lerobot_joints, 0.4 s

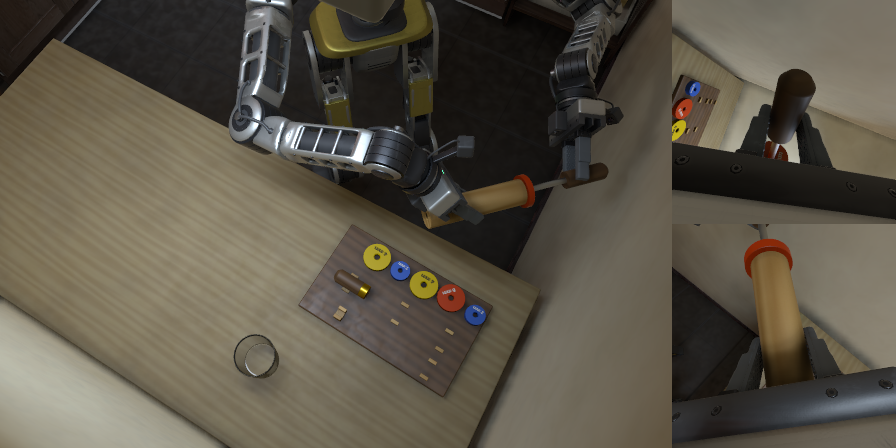R joints 78 23 -53 80 -96 77 -49, 566 -12 274, 27 63 -73, 92 4 38, 44. L joints 31 49 -28 121 -157 41 -46, 560 191 262, 93 -34 -13, 17 7 98, 30. Torso joints 427. Base. Camera 859 -290 1139, -35 6 -94, 26 97 -4
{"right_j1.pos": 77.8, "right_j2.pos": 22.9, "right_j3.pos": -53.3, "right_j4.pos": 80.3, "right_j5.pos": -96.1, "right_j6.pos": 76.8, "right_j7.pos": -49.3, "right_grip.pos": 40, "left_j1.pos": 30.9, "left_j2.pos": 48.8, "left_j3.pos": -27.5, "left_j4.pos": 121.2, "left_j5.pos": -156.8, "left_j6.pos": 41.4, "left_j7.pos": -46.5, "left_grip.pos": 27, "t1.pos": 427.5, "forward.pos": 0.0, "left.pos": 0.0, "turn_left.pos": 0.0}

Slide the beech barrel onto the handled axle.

{"right_j1.pos": 79.7, "right_j2.pos": 14.5, "right_j3.pos": -56.6, "right_j4.pos": 76.0, "right_j5.pos": -100.0, "right_j6.pos": 73.9, "right_j7.pos": -45.1, "right_grip.pos": 31, "left_j1.pos": 30.8, "left_j2.pos": 48.8, "left_j3.pos": -27.4, "left_j4.pos": 121.3, "left_j5.pos": -157.0, "left_j6.pos": 41.3, "left_j7.pos": -46.4, "left_grip.pos": 0, "t1.pos": 427.6, "forward.pos": 0.1, "left.pos": -0.1, "turn_left.pos": 0.0}
